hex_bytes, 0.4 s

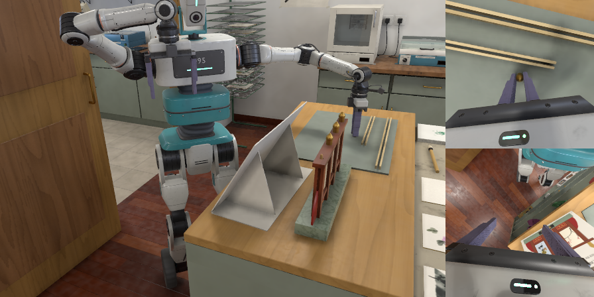R -173 335 1178, 0 100 0, 96 0 28, 128. L 570 635 1501, 1 100 0, -12 0 -99, 20. Base. Camera 663, -1 42 91, 100 3 0

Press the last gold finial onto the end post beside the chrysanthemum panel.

80080080080080080000082F8815CB80B7FD844FFE800800800
